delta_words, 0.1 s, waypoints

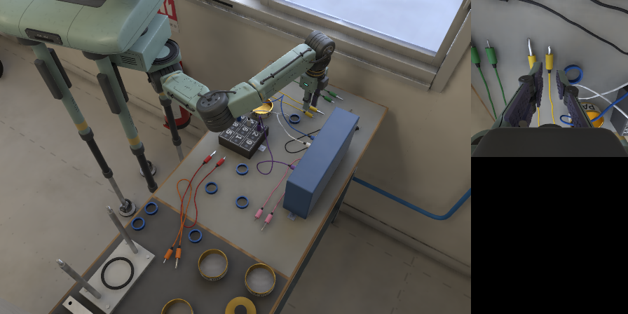R 228 1000 924, 0 100 0, -65 0 -76, 21. Base. Camera 1963, -2 82 57, 100 3 0

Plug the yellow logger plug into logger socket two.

R down 44 tipaway 0 B500500500
